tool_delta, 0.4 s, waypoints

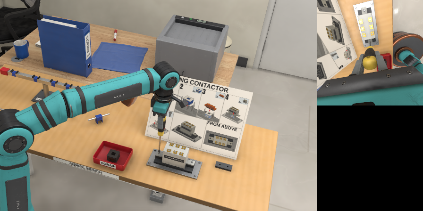R 69 1016 1150, 0 100 0, -28 0 -96, 31. Camera 1230, 4 63 78, 100 -6 0

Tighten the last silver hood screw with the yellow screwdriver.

R500500505499500492491
